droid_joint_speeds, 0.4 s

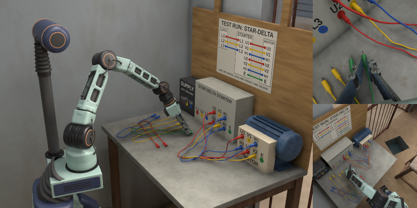R joints -50 36 -33 99 -4 27 47, 620 178 34, 48 -14 -86, -30 -95 -1, 12. Torso joints 214. Base. Camera -121 -1508 949, 29 87 -38, 95 -32 -1

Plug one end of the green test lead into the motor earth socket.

[0.15, -0.39, 0.02, 0.02, -0.07, 0.24, -0.32, 1.00, 0.000, 0.000, 0.000, 0.000]
